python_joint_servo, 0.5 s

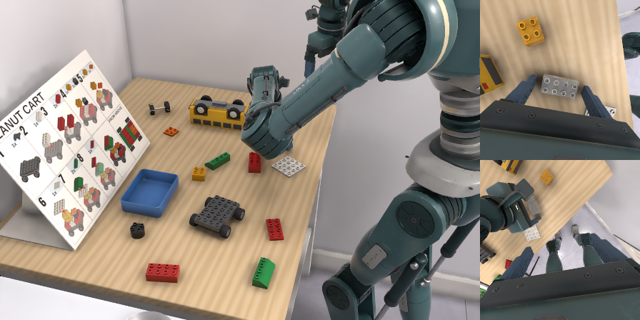R joints 121 -4 -134 107 -62 42 -94, 352 14 214, 0 0 -100, 0 -100 0, 110. L joints 32 26 -56 86 51 -75 -43, 434 99 19, 1 -25 -97, -100 -6 0, 88. Torso joints 466. Base. Camera -422 977 840, 61 -53 -59, -66 -76 1
right.servo_j([2.120, -0.077, -2.336, 1.872, -1.084, 0.728, -1.640])
right.gripper.move(0.110)
left.servo_j([0.560, 0.462, -0.971, 1.497, 0.886, -1.317, -0.755])
left.gripper.move(0.088)
torso.move(0.466)
base.move(0.000, 0.000, 0.000)

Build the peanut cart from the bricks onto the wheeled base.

left.servo_j([0.560, 0.462, -0.972, 1.497, 0.886, -1.316, -0.755])
left.gripper.move(0.051)
